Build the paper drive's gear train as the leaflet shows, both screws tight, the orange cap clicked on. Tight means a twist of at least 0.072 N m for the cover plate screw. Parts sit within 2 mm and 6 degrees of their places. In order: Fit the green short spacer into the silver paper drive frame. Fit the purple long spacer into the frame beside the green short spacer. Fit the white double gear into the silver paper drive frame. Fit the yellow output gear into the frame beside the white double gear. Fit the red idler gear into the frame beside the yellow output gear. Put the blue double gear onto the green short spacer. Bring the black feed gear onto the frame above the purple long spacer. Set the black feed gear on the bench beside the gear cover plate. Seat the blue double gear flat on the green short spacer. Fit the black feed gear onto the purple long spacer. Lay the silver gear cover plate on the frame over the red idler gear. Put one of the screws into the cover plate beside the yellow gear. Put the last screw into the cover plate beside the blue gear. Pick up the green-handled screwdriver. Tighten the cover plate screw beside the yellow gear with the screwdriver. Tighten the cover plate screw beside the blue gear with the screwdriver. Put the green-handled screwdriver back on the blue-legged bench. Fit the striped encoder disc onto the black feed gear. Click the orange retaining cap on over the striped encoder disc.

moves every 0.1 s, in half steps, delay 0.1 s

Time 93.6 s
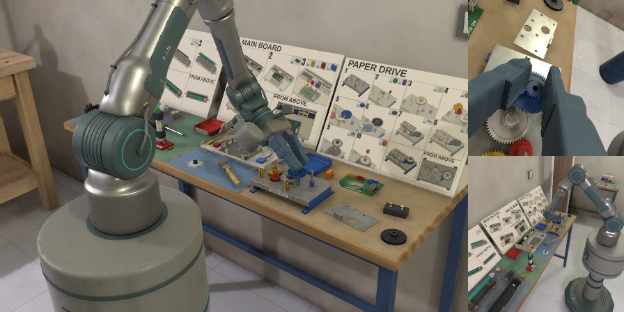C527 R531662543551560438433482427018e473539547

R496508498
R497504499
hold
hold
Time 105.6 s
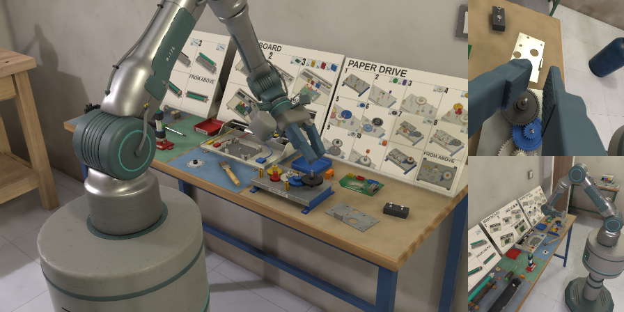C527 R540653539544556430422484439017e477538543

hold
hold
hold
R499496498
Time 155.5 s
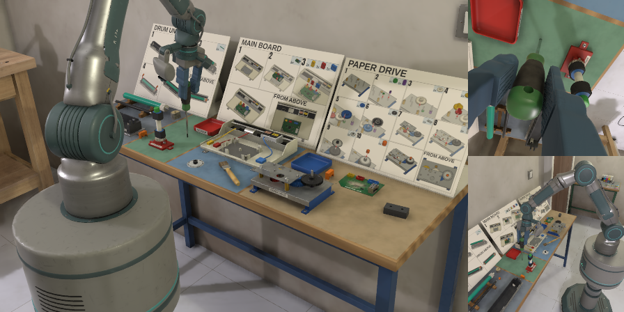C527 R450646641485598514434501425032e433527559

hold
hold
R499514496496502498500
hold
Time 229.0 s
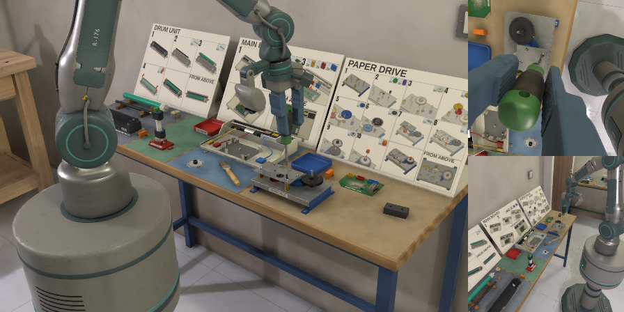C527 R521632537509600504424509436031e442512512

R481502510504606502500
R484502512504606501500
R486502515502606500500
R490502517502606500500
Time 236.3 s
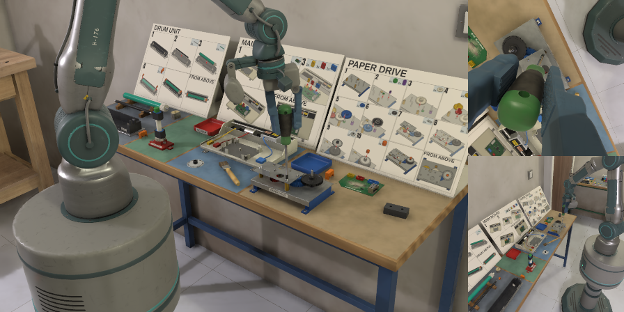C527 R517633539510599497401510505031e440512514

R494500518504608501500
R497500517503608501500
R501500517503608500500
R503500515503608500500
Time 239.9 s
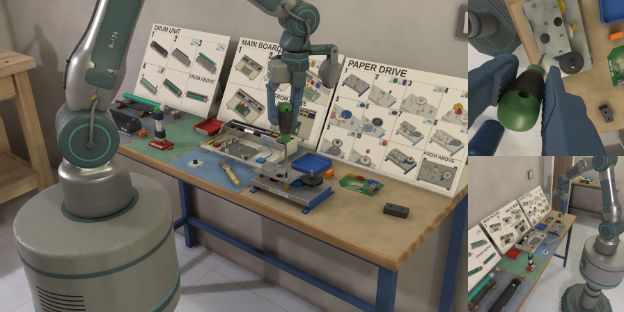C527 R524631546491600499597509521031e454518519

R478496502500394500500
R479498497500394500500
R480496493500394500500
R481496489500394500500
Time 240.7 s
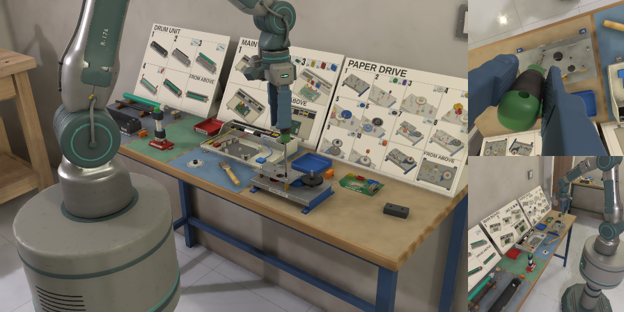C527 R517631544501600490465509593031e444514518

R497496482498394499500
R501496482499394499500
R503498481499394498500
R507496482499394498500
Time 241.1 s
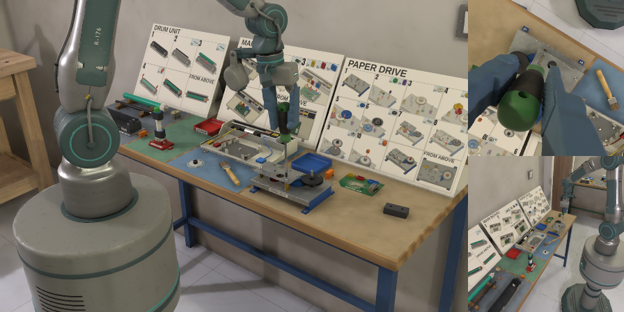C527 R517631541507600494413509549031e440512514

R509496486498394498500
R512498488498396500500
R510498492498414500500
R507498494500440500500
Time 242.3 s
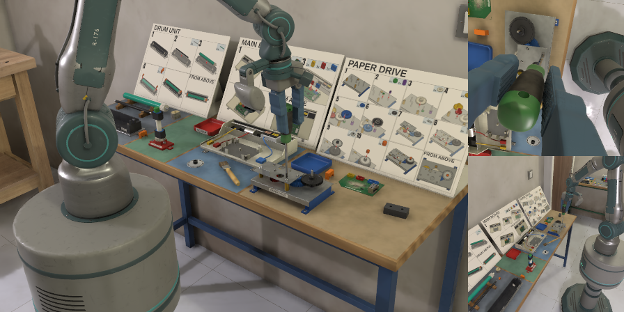C527 R521631537508600505422509438031e441512512

R496506499
R498504499501498498500
R497502497500502500500
R493500499500522500500
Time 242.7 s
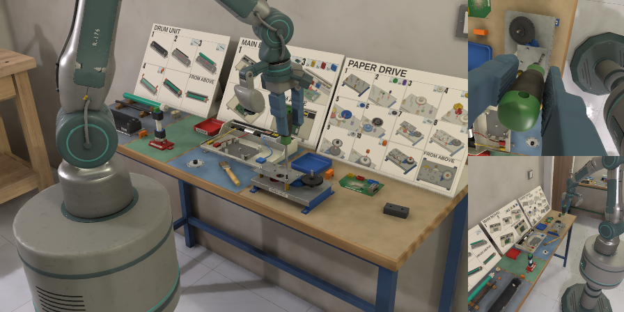C527 R521633537509599505423510437031e441512512

R489500501500546500500
R487500505500574500500
R483500509502596501500
R485500512502604501500
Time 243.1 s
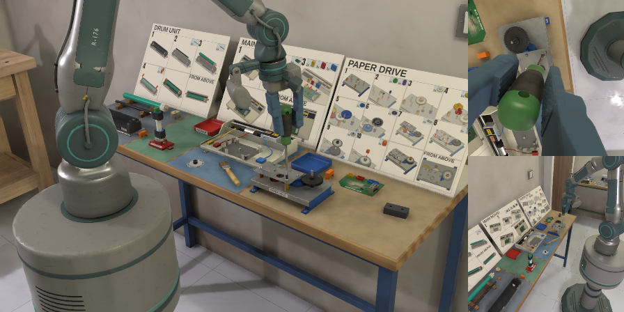C527 R519633537510599501406510466031e440512513

R486500514502606500500
R491500516504608502500
R494500516504608501500
R497500517503606501500
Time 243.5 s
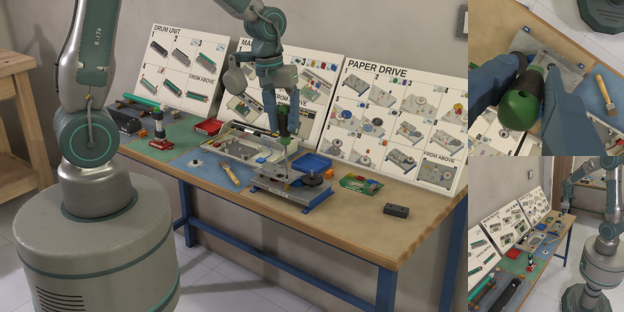C527 R517633541507599493416510553031e441513515

R501500517503606500500
R504500517503606500500
R507500513503608499500
R510500509503608499500
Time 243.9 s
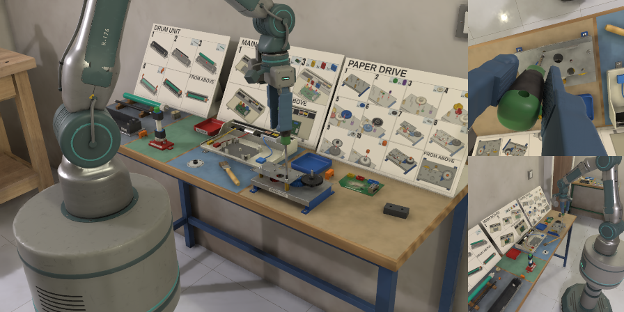C527 R517633545500599490479510597031e446515519

R513500507502606500500
R515500505500606500500
R515502500499608498500
R513502495499608498500
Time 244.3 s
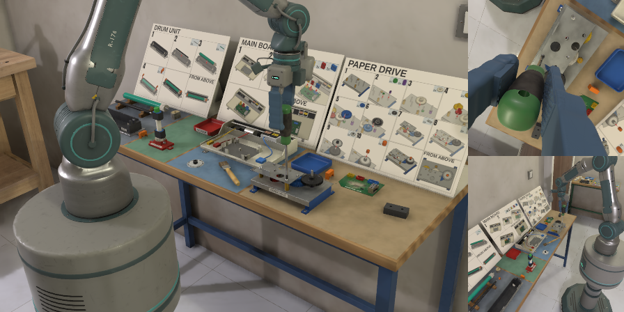C527 R521633547492599493556510582031e452517520

R514500491500608500500
R514502488499606502500
R512502486499606502500
R507502483499608502500
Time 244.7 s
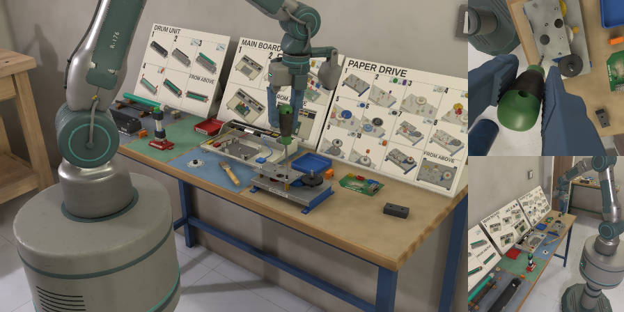C527 R524633546490600500596509526031e455518519

R503502480500608502500
R499502480498606502500
R498502482499602503500
R495500484499584503500
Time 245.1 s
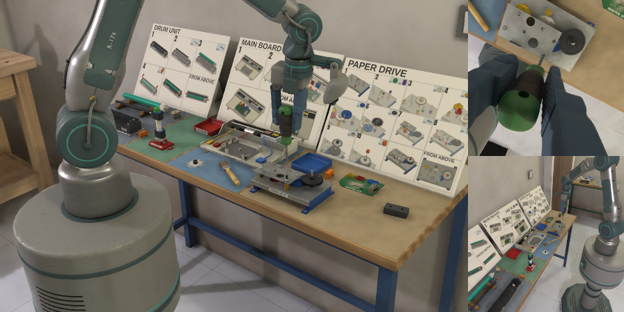C527 R526633542494600508580509440031e454517516

R494500487500562503500
R494500492499534502500
hold
hold
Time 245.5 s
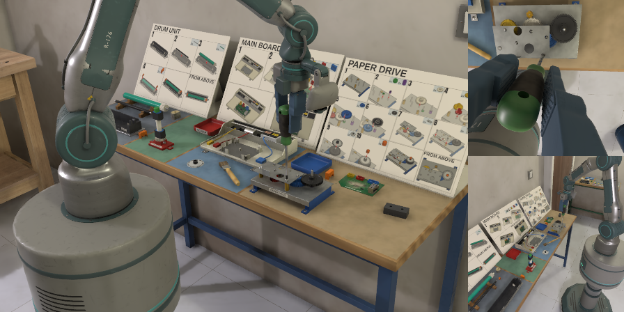C527 R526633540497600509551509415031e452516514

hold
R497496498
R497492498
R497488498
R497488501500496500500
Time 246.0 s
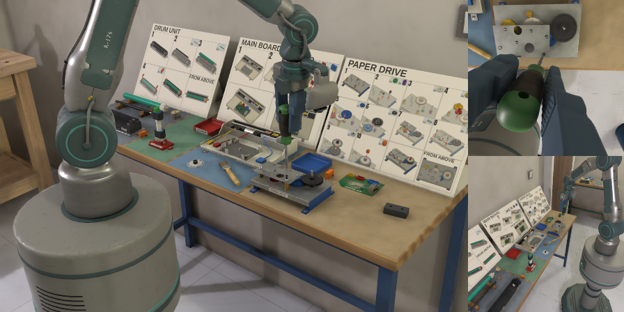C527 R526632540496600509551509415031e451516514

R498492503500478500500
R500496507500454500500
R499498512500426500500
R495496514500404500500
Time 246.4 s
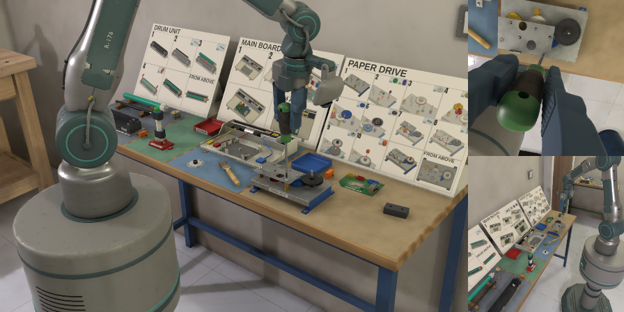C527 R526631541495600508566509425031e452516514

R493496516502396499500
R488498516502394499500
R487498512500394500500
R483496510500394500500
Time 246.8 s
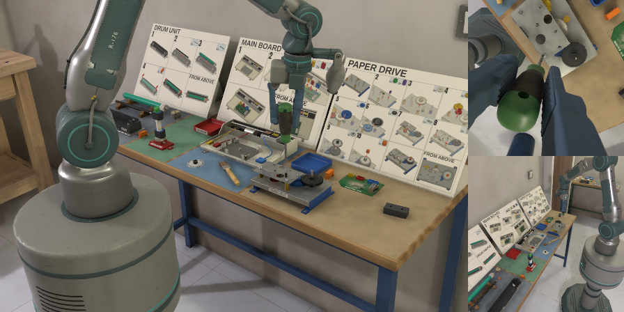C527 R525631545491600503599510491031e454518517

R481496508500394500500
R480496504500396500500
R479496500500396500500
R479498497500394500500
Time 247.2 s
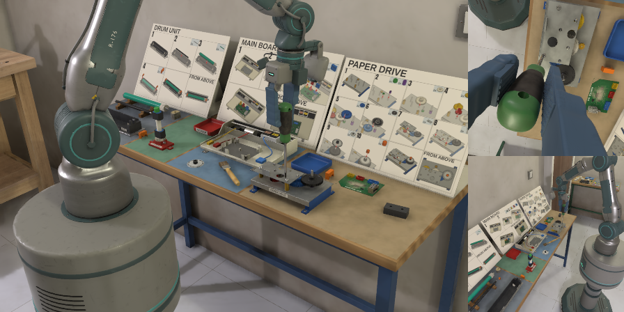C527 R522631547492600494568510572031e452517519

R480498493500394500500
R482496491499394498500
R484496487500394500500
R487496485498394500500
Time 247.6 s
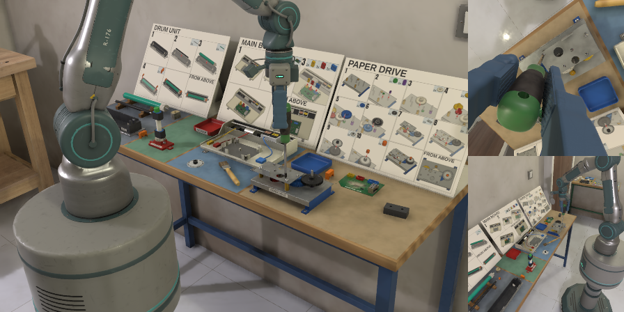C527 R518631545499600490495509599031e447515519

R491496480498394500500
R492496480498394499500
R496496481500394500500
R501496482499394499500
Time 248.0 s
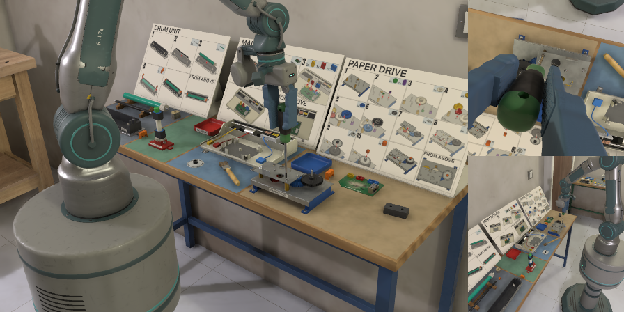C527 R516631542506600492425510565031e442513516

R505498482499394498500
R506498484497394499500
R509496486498394500500
R512496488498396500500
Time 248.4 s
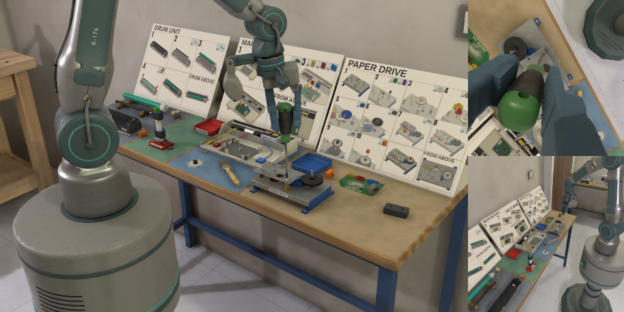C527 R518631538510600499401510491031e439512513

R510498490498414498500
R507498494499440497500
R502498497500468500500
R498498499
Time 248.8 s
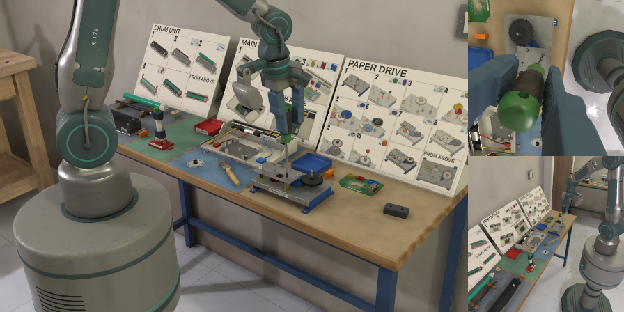C527 R520631537509600504421510439031e440512512

hold
hold
R498496499503498500500
R498496499504498501500
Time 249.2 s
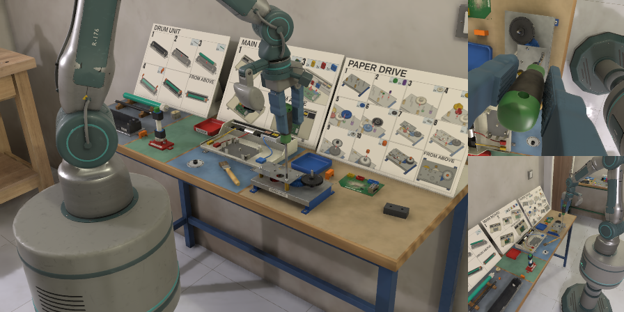C527 R520632537509600505422510438031e441512512

hold
R498500499
R497502500
R496504499
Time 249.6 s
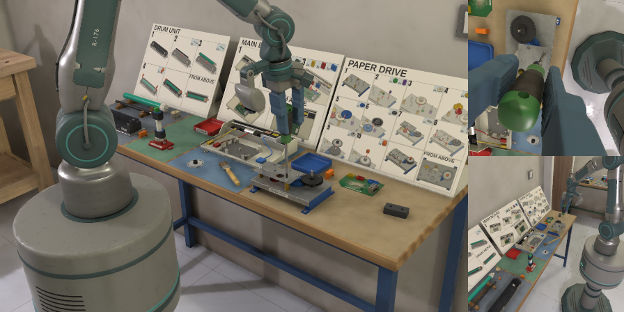C527 R521632537508599506423510437031e441512512

R497504497
R497504497500504500500
R494502501500522500500
R490500503502546501500
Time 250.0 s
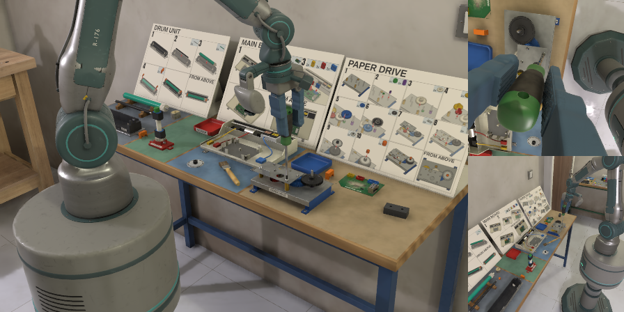C527 R520633537508600506421510440031e442512512

R484500506503574500500
R482500508503596499500
R484500513502606501500
R487500516502606502500
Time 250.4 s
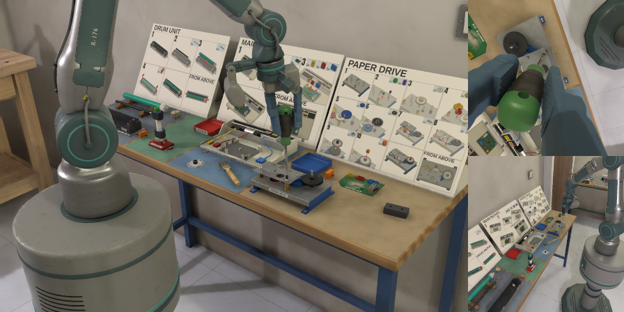C527 R518633538511599500401511495031e439512513

R491500517502606502500
R494500516504606499500
R497500517504606500500
R499500516503606500500
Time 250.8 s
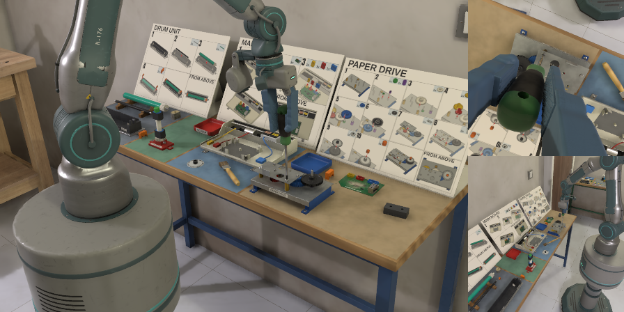C527 R516633542507599492428511568031e441513516

R503500515503606500500
R507500513503608499500
R511500510502608501500
R513500507502606500500
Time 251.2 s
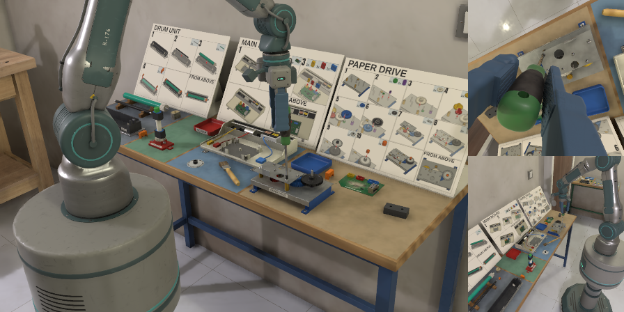C527 R518633546499599490500510599031e446515519

R515500505502606498500
R513500500501606498500
R514500497500606500500
R515500493500608500500
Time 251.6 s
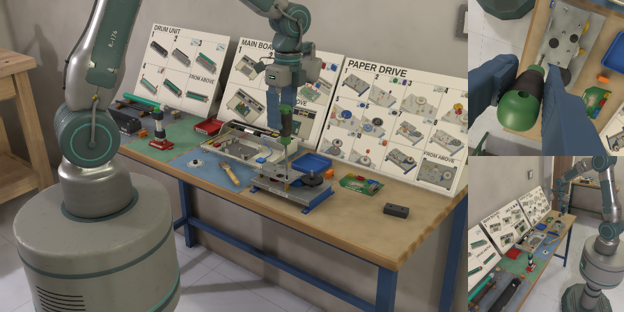C527 R522633547493600494571510569031e452517520

R513500490500608500500
R510500485500606500500
R507502483499606502500
R505502482500608502500
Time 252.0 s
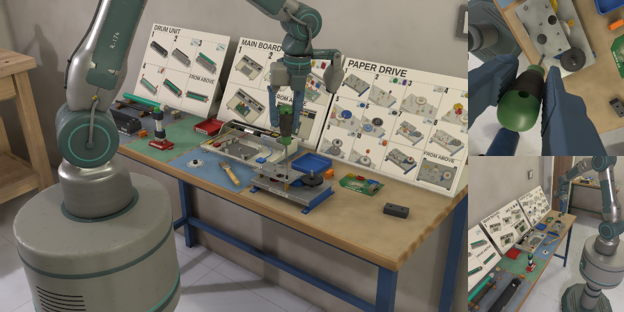C527 R525633545491600502599509496031e455518518

R501500480500608502500
R497500480499602503500
R495500484499584503500
R495500488500560503500
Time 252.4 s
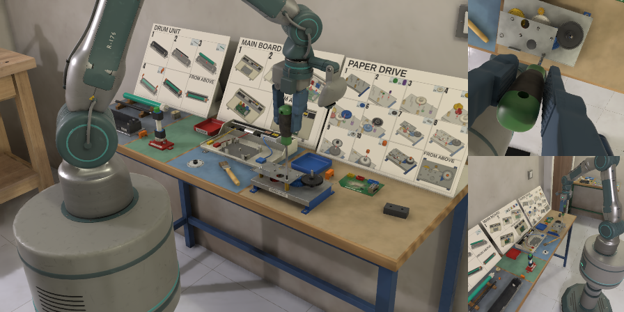C527 R527633541494600508568510428031e454517515

R495500493500532503500
R495500497
R494500499500502500500
hold
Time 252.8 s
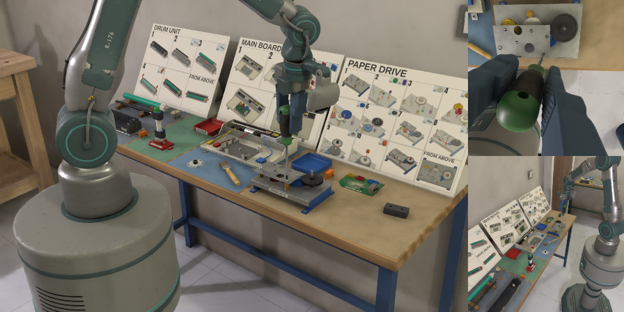C527 R526633540495600509551510415031e453517514

hold
R498496499
R498492499
R496488500
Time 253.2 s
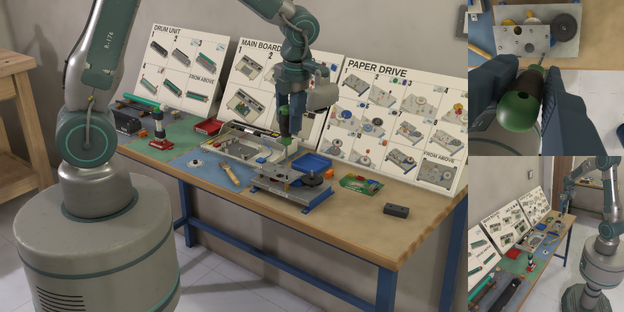C527 R526633540496600509551510415031e452516514

R496488500500496500500
R498492503500476500500
R500496507500454500500
R499496512500426500500
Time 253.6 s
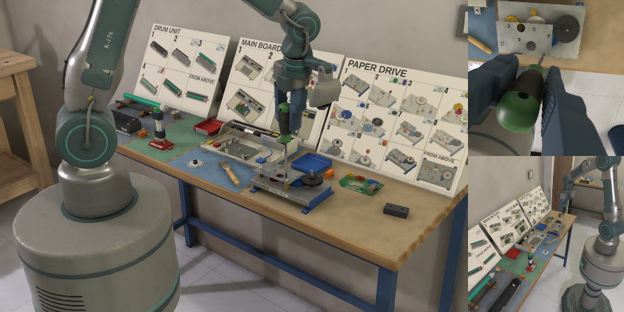C527 R526631541495600508557510419031e452516514

R495496514500404500500
R491498515500396500500
R490498515500396500500
R485496513500394500500
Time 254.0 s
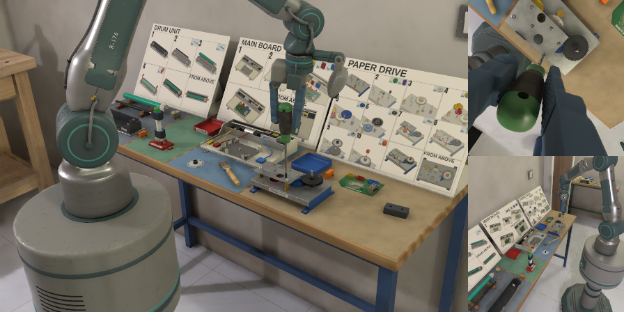C527 R526632544490599503595510471031e455518517

R483496512500394498500
R481496508500394498500
R480496504500394500500
R479496500500394500500
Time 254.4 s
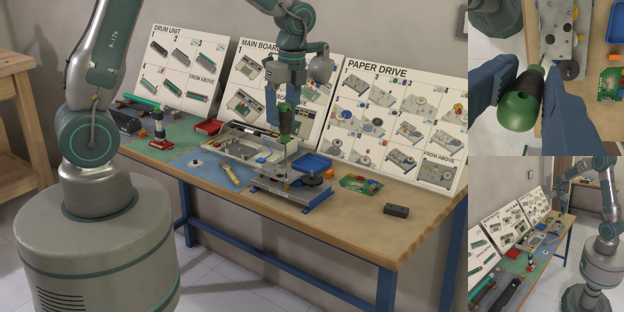C527 R522631547492600494581510557031e453517520

R479498497499394502500
R481498492498394501500
R482496491500394500500
R484496487500394500500
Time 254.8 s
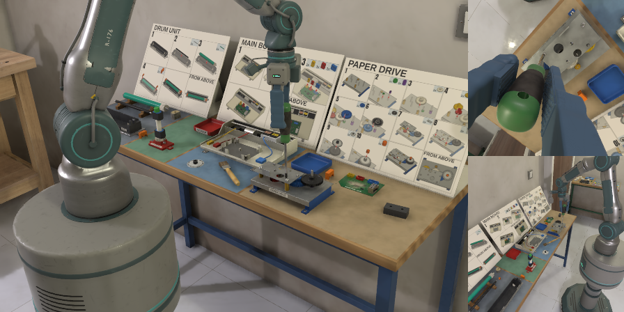C527 R519632546498599490514510598031e448516520

R487496485500394500500
R491498482498394500500
R493496480498394499500
R496496481498394499500
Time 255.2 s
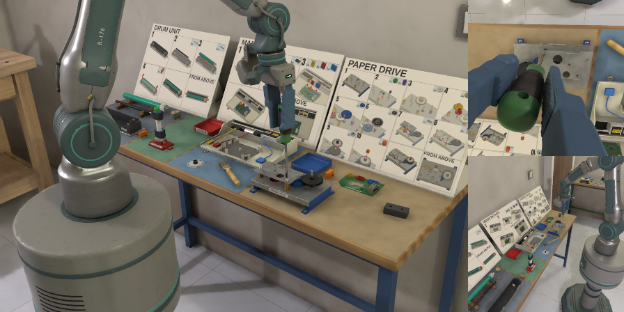C527 R517632543506599492439510578031e442513517

R500496480500394500500
R505498482500394500500
R508496483497394499500
R509496486498394498500
